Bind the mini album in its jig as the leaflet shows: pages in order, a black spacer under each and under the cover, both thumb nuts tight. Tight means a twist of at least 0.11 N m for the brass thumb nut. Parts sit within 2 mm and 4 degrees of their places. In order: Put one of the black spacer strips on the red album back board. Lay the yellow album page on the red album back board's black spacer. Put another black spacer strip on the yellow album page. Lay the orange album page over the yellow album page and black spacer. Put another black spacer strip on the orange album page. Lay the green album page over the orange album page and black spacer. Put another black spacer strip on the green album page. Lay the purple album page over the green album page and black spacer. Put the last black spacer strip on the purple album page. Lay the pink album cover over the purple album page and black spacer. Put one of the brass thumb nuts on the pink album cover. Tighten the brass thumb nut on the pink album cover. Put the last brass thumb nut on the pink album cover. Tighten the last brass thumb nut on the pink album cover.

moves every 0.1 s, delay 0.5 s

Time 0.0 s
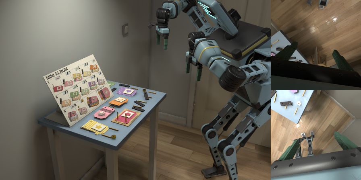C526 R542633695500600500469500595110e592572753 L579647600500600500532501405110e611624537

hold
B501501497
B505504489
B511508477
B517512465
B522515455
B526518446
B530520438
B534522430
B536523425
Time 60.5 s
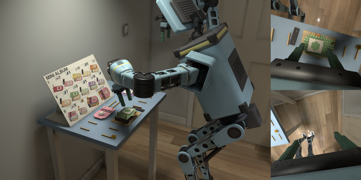C526 R554633741500600500545500589110e630572746 L487677583528595487457500410063e508625521

L481502559500471507500e485493543
L481502559500471507495
L480501559499471507500
L480500559498471506500
L481501558498471506500
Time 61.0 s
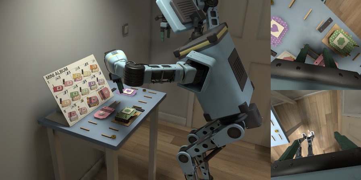C526 R554633741500600500546500589110e630572746 L478674612523597501502500400038e498620539

L481503557497471506500
L482510553497471506500e504499560
L484519546496472506500
L489531530497477505500
L494540514497483503500
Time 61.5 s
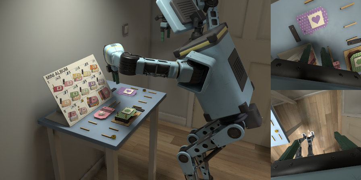C526 R554633741500600500546500589110e630572746 L468674644510599507553500415031e491617565

L497535503499490502500
L499524500500496501500
L499511499
L500504500
hold
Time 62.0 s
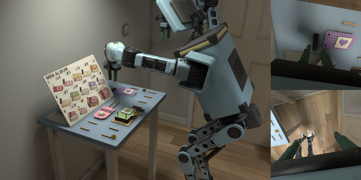C526 R554633741500600500546500589110e630572746 L461684666500600502586501449031e493619594

hold
hold
L499505496
L498511492499500499500
L498514493
L499514496e500503500
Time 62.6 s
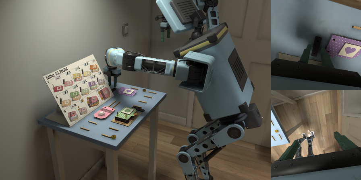C526 R554633741500600500546500589110e630572746 L460693667499600502589502454031e493625597

L500513498
L500509500
L500506500
hold
L500500500
L500500500500500500480
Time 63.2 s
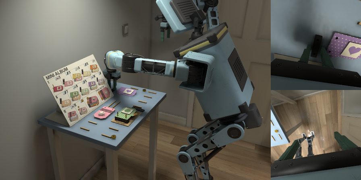C526 R554633741500600500545500589110e630572746 L459698664500600501589501454031e492627596

hold
hold
hold
hold
hold
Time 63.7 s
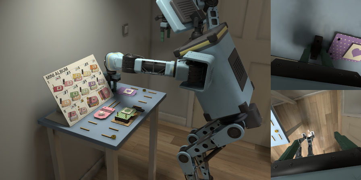C526 R554633741500600500546500589110e630571747 L459701664500600501589501454031e492628596

L500492500
L500482500
L502468500500503500500
L506460497499508499500
L516465486499516499500
L525478472500523500500e494480460
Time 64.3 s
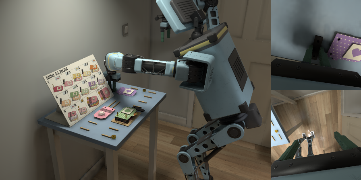C526 R554633741500600500546500589110e630571747 L459700664500600501589500454021e492628596

L521490455500526500500e495487447
L511497442500527499500e498493439
L504501437500527498500
L502501438499526499500
L501500438499526499500
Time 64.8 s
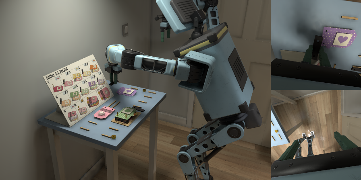C526 R554633741500600500546500589110e630571747 L464684660500600500580500439021e492620591

L501500437499527499500e515502442
L501500437500527499500
L501500438500527500500
L501501438500527500500
L500500438499527500500
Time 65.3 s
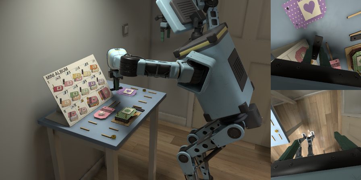C526 R554633741500600500545500589110e630572746 L469682630500600501541501409021e492617560

L500500439499526499500
L501501440500525499500
L501502444500521500500
L501503451500516500500
L500505464499509500500
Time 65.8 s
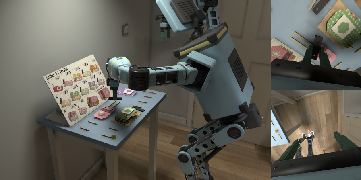C526 R554633741500600500546500589110e630572747 L469682596500600501493501400021e503621530

L500506478499504500500
L500504490
hold
hold
hold
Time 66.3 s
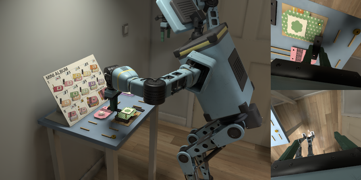C526 R554633741500600500546500589110e630572747 L470683567500600501456501410021e520627510

L506500502
L512500504
L516499505
L518500505
L517501504
L513501503
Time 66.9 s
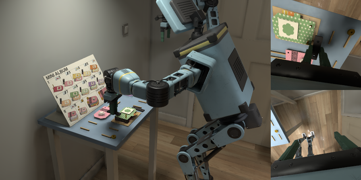C526 R554633741500600500546500589110e630572746 L470685563500600500455500411021e523628507

L508502502
L504504501
L502506501
L500507500
L500508500
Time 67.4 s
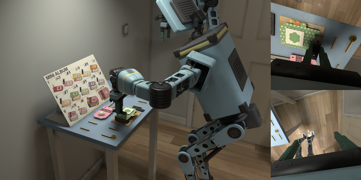C526 R554633741500600500546500589110e630572746 L478685566500600500455500411021e526629505

L500507500
L500504500
hold
L500501500
hold
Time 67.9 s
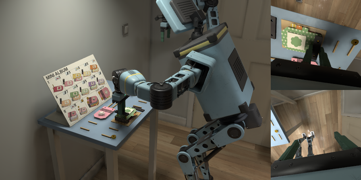C526 R554633741500600500546500589110e630572746 L480687566500600500455500411021e527630505

hold
L500500500
L499500500
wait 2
L499501501
hold
L500500500
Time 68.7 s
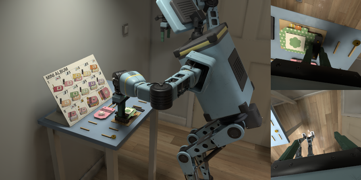C526 R554633741500600500546500589110e630572746 L480689566500600500455500411021e527630505

hold
hold
hold
L500504500
L501508500
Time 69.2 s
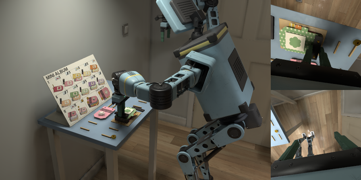C526 R554633741500600500546500589110e630572746 L480689566500600500455500411021e526630505

L501508500
L500506499500500500515
L500503499500500500511
L500501500
hold
hold
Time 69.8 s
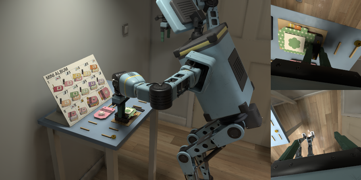C526 R554633741500600500546500589110e630572746 L480691566500600500455500411021e526630505

hold
L500491500
L500482503500502500506
L500478515500509500500
Re499500500 L501480528499517500504e480488515
L501486533499525500500
L500492532499530501504
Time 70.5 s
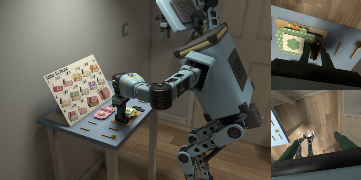C526 R554633741500600500546500589110e630572746 L480692566500600500455500411032e526630505

L501498530499533501500
L501499530499534501503
L501499531499534501500
L500500531499533502504e482490522
L500500531500533502500
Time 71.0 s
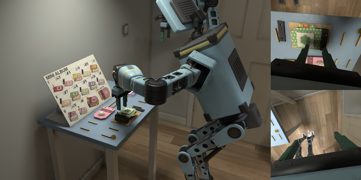C526 R554633741500600500546500589110e630572746 L480683576499600500435499424041e520626510

L501500531500533501504
L501500532500534501500
L500500532501534502504
L500500531501533502500e488495521
L501500531501533502503e488494524
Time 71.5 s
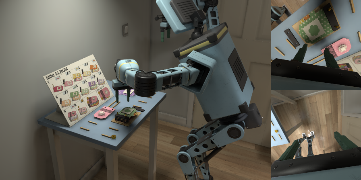C526 R554633741500600500546500589110e630572746 L481682592496600498403496476052e509622521

L501500532501534501500e489495522
L501500532501534501500
L501500532501533501500
L502500532502533501500
L502500531502534501500
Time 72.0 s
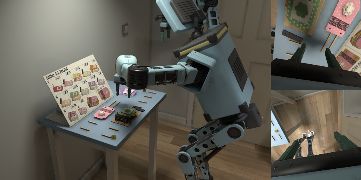C526 R554633741500600500546500589110e630572746 L481682609493600502407493537060e501620533

L502500531502534501500e493499523
L501501531502533501500e493501524
L501502532502533500500e494502525
L502503531502533500500e494503527
L502504531503534500500
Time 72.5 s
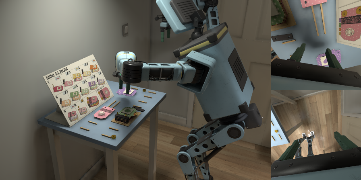C526 R554633741500600500546500589110e630572746 L481682626494600508447490584063e495619546

L503508532502532500500
L503512532502528500500
L502516524501519500500
L501516513501509500500
L500510505
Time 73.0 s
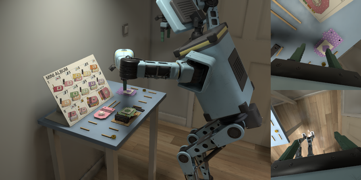C526 R554633741500600500546500589110e630572746 L482683643500599513506487599063e491619560

hold
hold
hold
L500506499
L499511498499500499500e500502501
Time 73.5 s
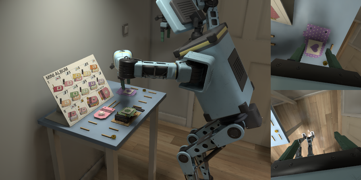C526 R554633741500600500546500589110e630572746 L483689657506599515546484588063e489625573

L499515499
L500514501
L502513501
L501509501
hold
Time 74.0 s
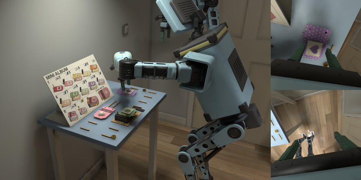C526 R554633741500600500546500589110e630572746 L483692657506599515546484587063e489626573

hold
hold
L500500500500500500478
hold
hold
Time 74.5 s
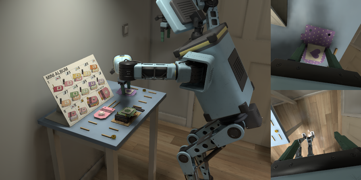C526 R554633741500600500546500589110e630572746 L484698657507599514546484588063e489629574

hold
hold
hold
L500492500
L500482498500499500500
L500472490500493500500
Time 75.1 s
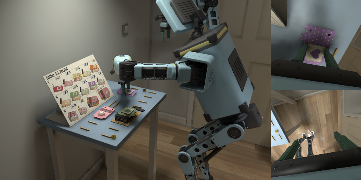C526 R554633741500600500546500589110e630572746 L484698657507599514546484588051e489629574

L500466479499484500500e502479478
L501471465497476500500e504478468
L502480455497470500500e506483459
L502490449496467500500
L502496446496467500500
L503499445496467499500
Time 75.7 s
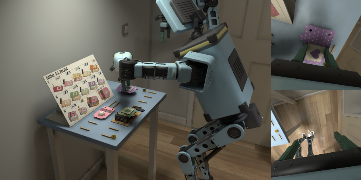C526 R554633741500600500546500589110e630572746 L484689654506599515539484591051e490626572

L503500446496467499500
L503500446496467498500e520500456
L503500446497466498500
L504500446497466498500
L504501447497468497500
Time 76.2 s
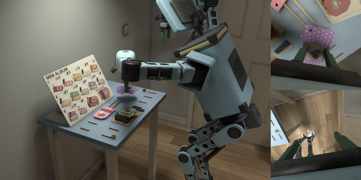C526 R554633741500600500546500589110e630572747 L485682629498599510484490598051e494619550

L504502450497471497500
L503503454498475498500
L502504465499485499500
L501505478499493499500
L501503490
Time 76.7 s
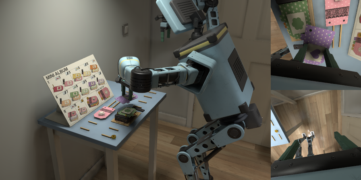C526 R554633741500600500545500589110e630572746 L487682600498600503429496571051e505621526

L500501497
hold
hold
hold
L498500496
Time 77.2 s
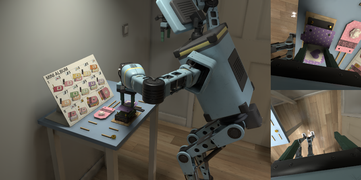C526 R554633741500600500546500589110e630572746 L488684581500600501411500545051e519627511

L496501492
L495501492
L496502493
L497503496
L498504498
L499506499
L500508500
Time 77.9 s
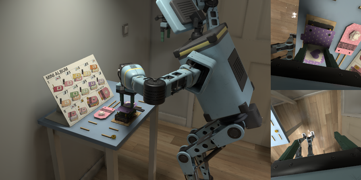C526 R554633741500600500546500589110e630572746 L487684579500600500411500545051e520627510

L500508500
L501507500
hold
L500501500
hold
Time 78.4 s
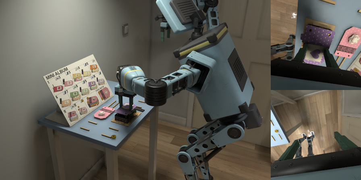C526 R554633741500600500546500589110e630572746 L486686577500600500411500545051e521628509

hold
L500502500
L500504500
L500504500
L500503500500500500514
L500501500500500500511
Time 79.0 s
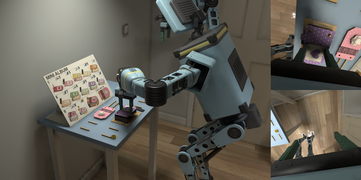C526 R554633741500600500546500589110e630572746 L486689577500600500411500545051e521629509

hold
hold
hold
hold
L500492500
